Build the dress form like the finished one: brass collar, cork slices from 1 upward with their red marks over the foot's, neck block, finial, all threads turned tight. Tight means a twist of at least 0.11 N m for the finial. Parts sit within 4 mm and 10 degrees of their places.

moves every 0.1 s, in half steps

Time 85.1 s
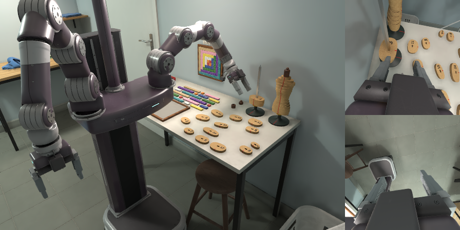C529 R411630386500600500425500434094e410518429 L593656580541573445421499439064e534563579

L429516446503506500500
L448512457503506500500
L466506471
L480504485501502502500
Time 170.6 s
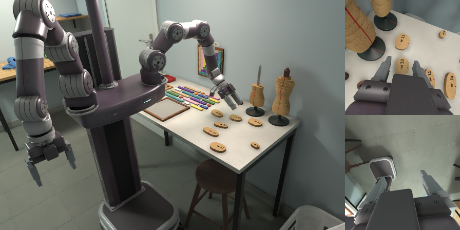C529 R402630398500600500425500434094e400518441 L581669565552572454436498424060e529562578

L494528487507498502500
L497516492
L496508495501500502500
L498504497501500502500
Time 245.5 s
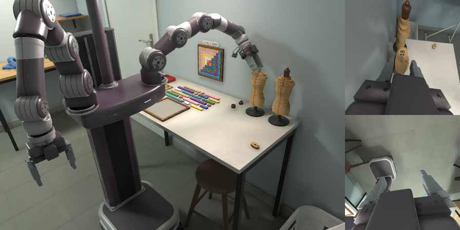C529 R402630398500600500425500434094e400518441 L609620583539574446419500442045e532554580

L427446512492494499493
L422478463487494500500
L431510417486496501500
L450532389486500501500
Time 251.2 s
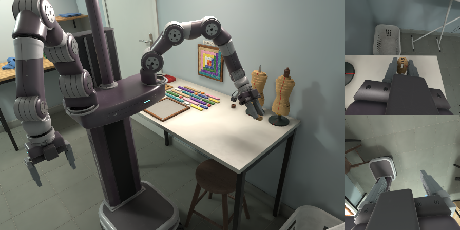C529 R402630398500600500425500434094e400518441 L594652511534569436414495449029e538552546

L530402596487494500500
L529404597492494499500
L530404602495494497500
L530408602
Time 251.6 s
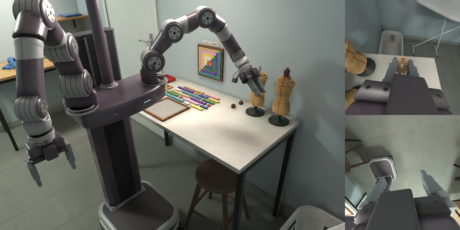C529 R402630398500600500425500434094e400518441 L600632531538564433416493446029e532543558

L529410604500498497500
L530414606503498498500
L531420610508498497500
L530428612512498498500
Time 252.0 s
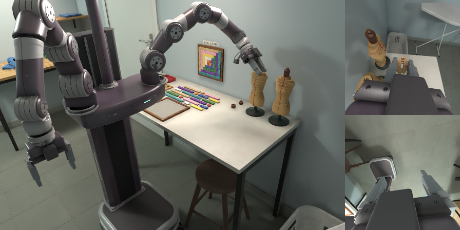C529 R402630398500600500425500434094e400518441 L606614554540565435417495445029e529540568

L530440609514496502500
L528456600517496505500
L521474575514496504500
L514486547510498503500
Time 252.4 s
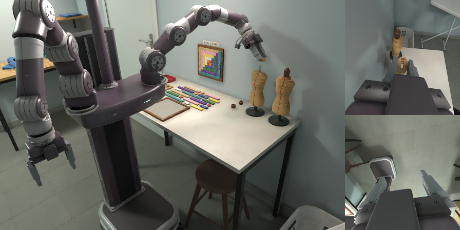C529 R402630398500600500425500434094e400518441 L611605573539572442418499443029e531546575

L508492527506498501500
L503496513
L501498507
L501496504502500499500
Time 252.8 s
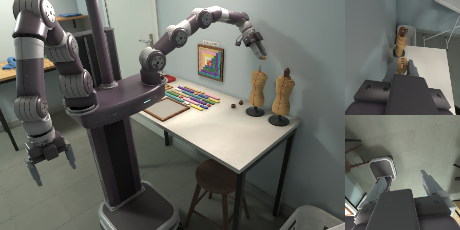C529 R402630398500600500425500434094e400518441 L613604579539574445419500442029e532549577

L498498501
L497498500
hold
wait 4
L496498498
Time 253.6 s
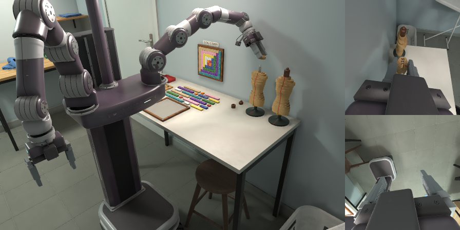C529 R402630398500600500425500434094e400518441 L613604579539574445419500442029e532549577

hold
hold
hold
L498504501
L498510501
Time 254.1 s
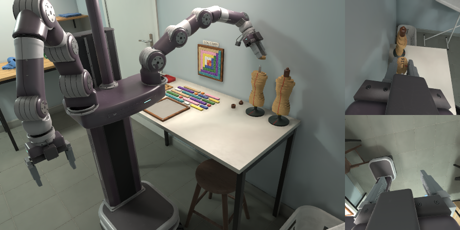C529 R402630398500600500425500434094e400518441 L613604579539574445419500442029e532549577

L497514500
L497514500
L497512500
L497512500
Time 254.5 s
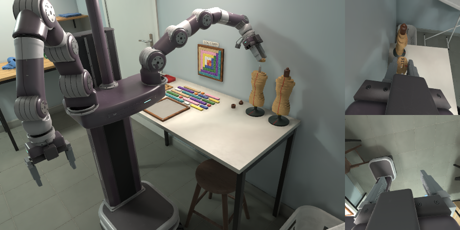C529 R402630398500600500425500434094e400518441 L613608579539574445419500442029e532550577

L497512500
L497512500
L497512500
L497512500
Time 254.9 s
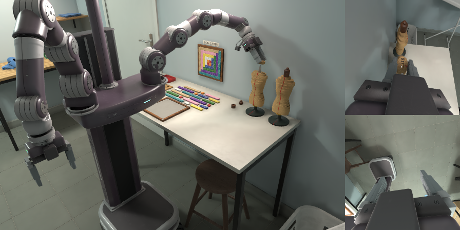C529 R402630398500600500425500434094e400518441 L613611579539574445419500442029e532551577

L497512500
L497512500
L497512500
L497512500
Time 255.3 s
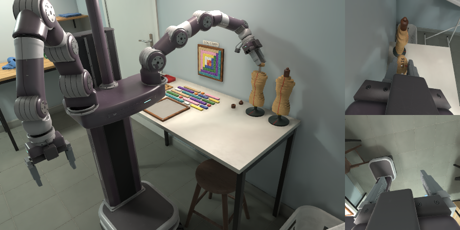C529 R402630398500600500425500434094e400518441 L613613579539574445419500442029e533552577

L498510501
L498506501
L497502500
hold
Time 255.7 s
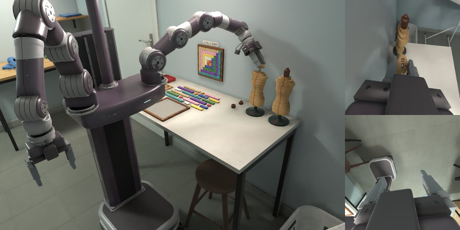C529 R402630398500600500425500434094e400518441 L613616579539574445419500442029e533553578

hold
hold
L497512500
L497528500
